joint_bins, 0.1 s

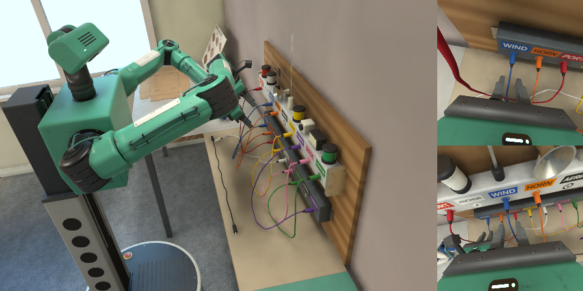R joints 109 -4 -100 83 -106 80 -89, 626 165 292, 58 0 -82, -1 -100 0, 24. L joints 98 56 -116 114 49 -57 76, 632 287 117, 58 1 -81, 1 -100 -1, 24. Torso joints 632. Base. Camera 378 -1018 913, 6 83 -56, 98 -15 -10

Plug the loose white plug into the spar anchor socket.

128 128 128 129 128 128 129 57 128 128 128 129 128 128 128 57 128 128 128 128
